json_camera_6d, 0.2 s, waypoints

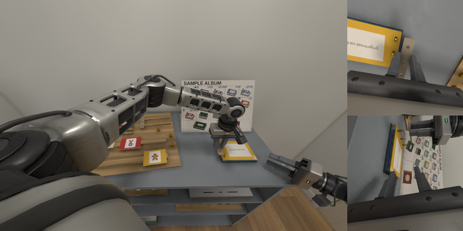R 404 184 478, -69 -28 66, -24 -78 -58, 40. L 208 140 535, 0 80 61, -100 0 -1, 21. Base. Camera 503, 0 -80 -60
{"right": {"position": [0.404, 0.184, 0.478], "rotation": [-0.679, 0.562, -0.472, -0.240, -0.778, -0.581], "gripper": 0.040}, "left": {"position": [0.208, 0.140, 0.535], "rotation": [0.012, 0.606, -0.796, -1.000, 0.004, -0.012], "gripper": 0.021}, "base": [0.000, 0.000, 0.000]}

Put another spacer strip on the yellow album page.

{"right": {"position": [0.404, 0.184, 0.478], "rotation": [-0.679, 0.561, -0.473, -0.238, -0.778, -0.581], "gripper": 0.040}, "left": {"position": [0.235, 0.147, 0.540], "rotation": [0.011, 0.606, -0.796, -1.000, 0.003, -0.011], "gripper": 0.018}, "base": [0.000, 0.000, 0.000]}
